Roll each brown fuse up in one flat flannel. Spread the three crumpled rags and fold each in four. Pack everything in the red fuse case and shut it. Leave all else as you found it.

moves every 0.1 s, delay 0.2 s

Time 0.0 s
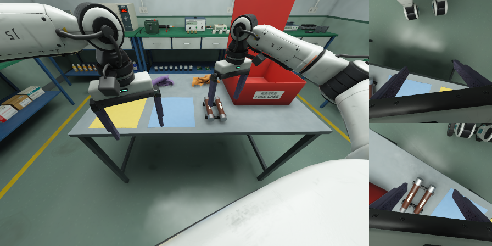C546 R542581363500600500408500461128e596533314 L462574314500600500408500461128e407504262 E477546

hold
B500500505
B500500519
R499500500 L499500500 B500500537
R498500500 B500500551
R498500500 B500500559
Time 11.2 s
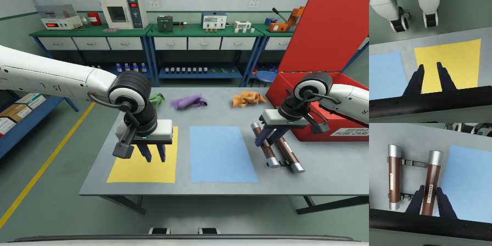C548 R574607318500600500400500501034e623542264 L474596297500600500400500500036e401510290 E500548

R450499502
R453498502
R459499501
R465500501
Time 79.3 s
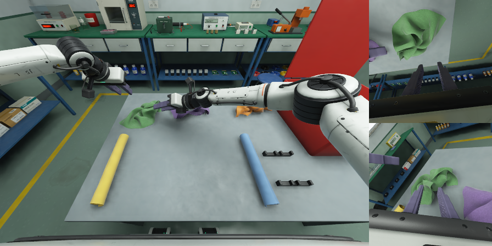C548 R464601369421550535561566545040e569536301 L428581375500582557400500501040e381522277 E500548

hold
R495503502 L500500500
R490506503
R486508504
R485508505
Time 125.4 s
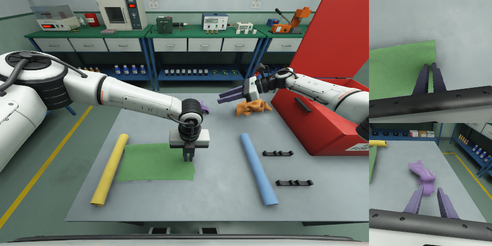C548 R543595379423557529535500594039e602542287 L502620308501600500600499500011e431526302 E500548

L495502500500500501495
hold
hold
hold
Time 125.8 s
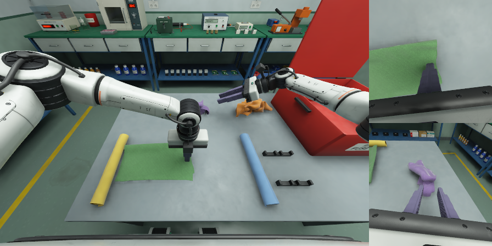C548 R543595379423557529535500594039e602542287 L500620308500600500600500500000e430526302 E500548

hold
hold
hold
hold
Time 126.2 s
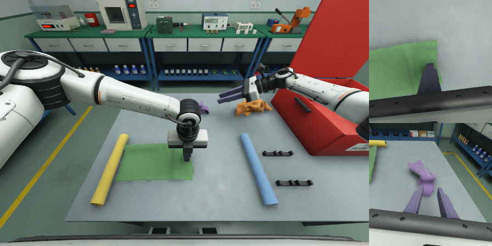C548 R543595379423557529535500594039e602542287 L500620308500600500600500500000e430526302 E500548

hold
L503502501
L507502500
L510502500
L512502500
L510502500
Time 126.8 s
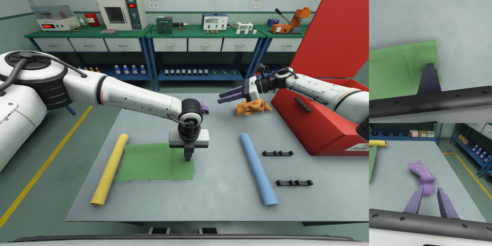C548 R543595379423557529535500594039e602542287 L502620308500600500600500500000e433526302 E500548

L507502500
L504498500
L502494500500500499519
L499495500
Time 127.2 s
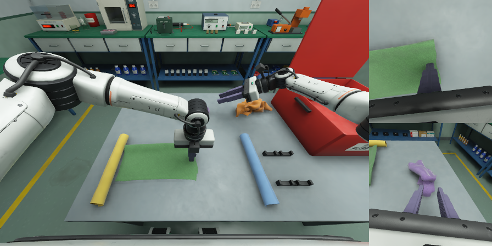C548 R543595379423557529535500594039e602542287 L506620308500600500600500500000e436527302 E500548

L496497500500500500537
L493499500
L492499500500500500540
L493499500500500500527
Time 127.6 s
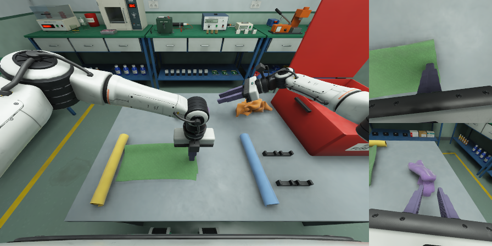C548 R543595379423557529535500594039e602542287 L505618308500600500600500500018e434526302 E500548

L495500500
L498503500
L499505500
L500503500
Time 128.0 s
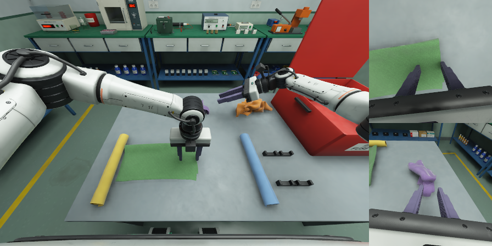C548 R543595379423557529535500594039e602542287 L502618308500600500600500500056e432526302 E500548

hold
hold
hold
L500502500500500500497
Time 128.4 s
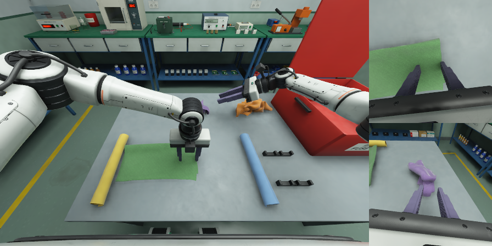C548 R543595379423557529535500594039e602542287 L502619308500600500600500500056e432526302 E500548

L501504500500500500496
L501504500
L500503500
L500503500
hold
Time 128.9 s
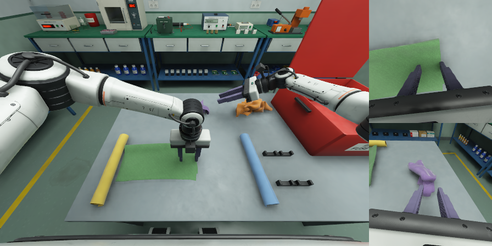C548 R543595379423557529535500594039e602542287 L502620308500600500600500500052e432527302 E500548

hold
L499503500500500500494
L498503500500500500490
L496503500
L495503500500500501490
L495503500500500501490
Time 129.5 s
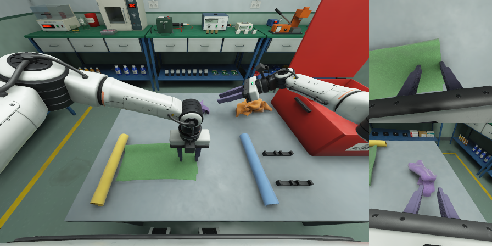C548 R543595379423557529535500594039e602542287 L502620308501600500600499500052e431527302 E500548

L495503500500500501490
L495503500
L495503500
L496503500499500501497
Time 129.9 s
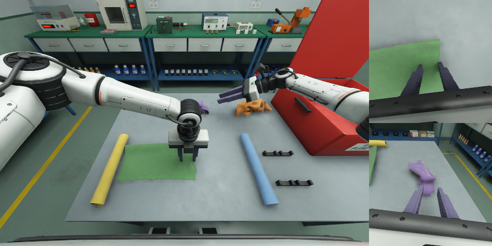C548 R543595379423557529535500594039e602542287 L501620308501600501600499499034e430526302 E500548

hold
hold
hold
hold
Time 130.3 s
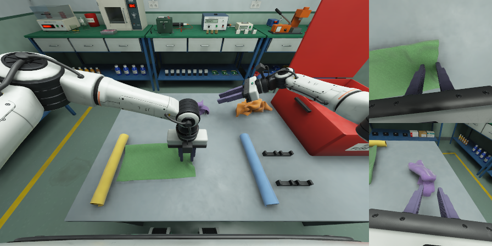C548 R543595379423557529535500594039e602542287 L500620308501600500600499499031e430527302 E500548

L497503500500500501496
L496503500500500501490
L495503500
L495503500500499501497
L496503500
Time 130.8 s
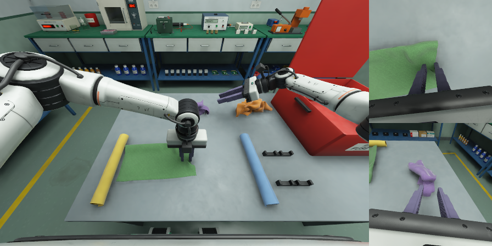C548 R543595379423557529535500594039e602542287 L499620308501600500600499499021e429526301 E500548

L496503500500500501495
L495503500
L495503500500500500495
L496503500
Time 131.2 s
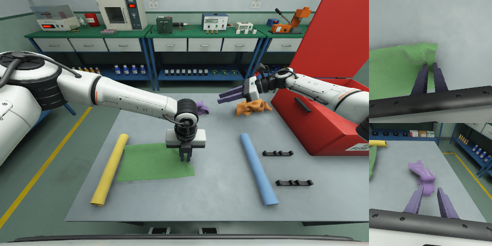C548 R543595379423557529535500594039e602542287 L498620308500600501600500499015e428526301 E500548

L496503500499500501494
L495503500499500501494
L495503499
hold
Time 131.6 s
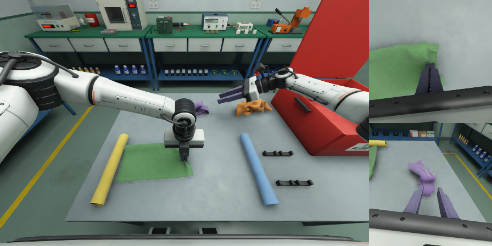C548 R543595379423557529535500594039e602542287 L497620309501600500600499499003e427526301 E500548

hold
L498503500
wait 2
L497499500
L496495500
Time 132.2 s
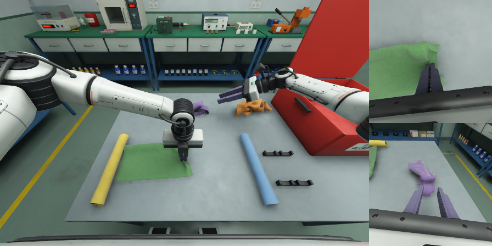C548 R543595379423557529535500594039e602542287 L497620308501600500600499499003e426526301 E500548

L497492500
L497489500
L497488500
L497488500
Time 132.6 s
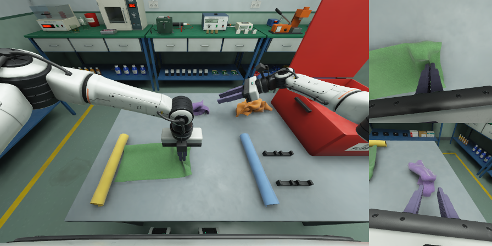C548 R543595379423557529535500594039e602542287 L495617308500600500600500499003e425524301 E500548

L498490500
L499493500
L499496500
hold
